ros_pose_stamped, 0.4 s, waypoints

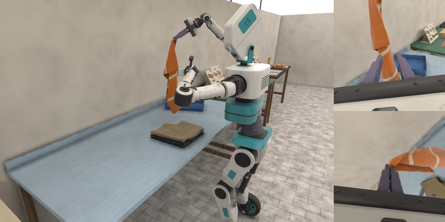R 590 -8 1446, 65 55 -53, -41 -34 -85, 3. L 474 77 1220, 72 -67 -18, -68 -74 0, 42. Base. Camera -352 1382 1486, 56 -76 -34, -81 -59 -1
right_pose: {position: {x: 0.5898, y: -0.0079, z: 1.4458}, orientation: {x: -0.794, y: 0.368, z: -0.203, w: 0.439}}
right_gripper: {position: 0.0029}
left_pose: {position: {x: 0.4744, y: 0.0767, z: 1.2198}, orientation: {x: 0.715, y: -0.280, z: 0.597, w: 0.232}}
left_gripper: {position: 0.0417}
base: {forward: 0.0000, left: 0.0000, turn_left: 0.000}

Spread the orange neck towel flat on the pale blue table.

right_pose: {position: {x: 0.5900, y: -0.0084, z: 1.4463}, orientation: {x: -0.794, y: 0.367, z: -0.204, w: 0.440}}
right_gripper: {position: 0.0001}
left_pose: {position: {x: 0.4919, y: 0.0327, z: 1.2263}, orientation: {x: 0.711, y: -0.189, z: 0.655, w: 0.173}}
